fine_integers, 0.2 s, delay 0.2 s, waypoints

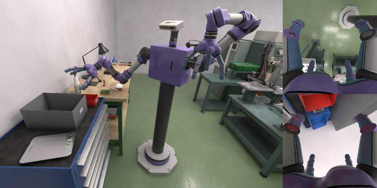R 683 -442 192, 83 -29 -49, 53 10 84, 195, tips 0 -110 179, 110 0 179, 0 110 179, -110 0 179. L 329 363 386, 0 0 -100, 0 -100 0, 195, tips 0 110 179, 110 0 179, 0 -110 179, -110 0 179. Camera 1136 573 610, -70 -55 -46, -64 77 5
68336,-44223,19176,15514,14598,5773,19540,0,-10968,17889,10951,-1,17894,0,10951,17894,-10952,-1,17893,32857,36344,38590,-31387,3,10,19540,0,10979,17881,10987,0,17877,3,-10987,17877,-10987,-3,17877

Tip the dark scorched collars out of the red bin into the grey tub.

66330,-40595,15592,17654,16019,3127,19540,0,-10955,17894,10935,-1,17901,0,10935,17901,-10935,-1,17901,32861,36348,38585,-31417,-1,-1,19540,0,10979,17881,10987,0,17877,3,-10987,17877,-10987,-3,17877
